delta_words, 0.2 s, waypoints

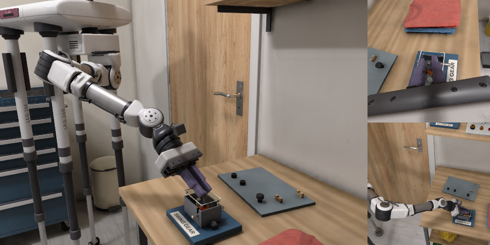R 37 332 637, 58 61 -54, -68 -1 -73, 14. Base. Camera 428, -1 25 97, 100 3 0

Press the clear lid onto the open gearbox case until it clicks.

R down 11 cw 1 close 6 B500500500
